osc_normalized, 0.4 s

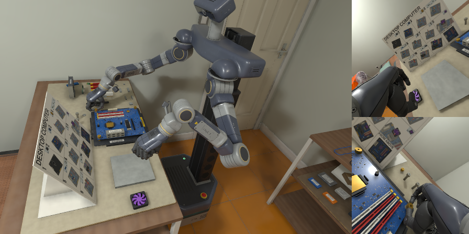R 583 -178 45, 3 1 -100, 97 24 3, 5, tips 18 32 107, 19 59 108, 7 45 63, -10 43 56, -22 42 51. L 433 350 182, 0 0 -100, -100 1 0, 10, tips 18 -29 107, 17 -64 108, 6 -44 74, -10 -40 66, -22 -39 59. Base. Camera 617 903 797, -37 -73 -58, -92 36 14

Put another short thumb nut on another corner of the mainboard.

[0.002, 0.001, -0.024, 0.000, 0.000, 0.000, 0.91, 0.001, -0.035, 0.012, -0.008, 0.047, 0.025, 0.000, 0.000, 0.000, 0.000, 0.000, 0.000, 0.000, 0.000, 0.000, 0.000, 0.000, 0.000, 0.000, 0.000, 0.000, 0.79, 0.000, 0.000, 0.000, 0.000, 0.000, 0.000, 0.000, 0.000, 0.000, 0.000, 0.000, 0.000, 0.000, 0.000, 0.000, 0.000, 0.000, 0.000]
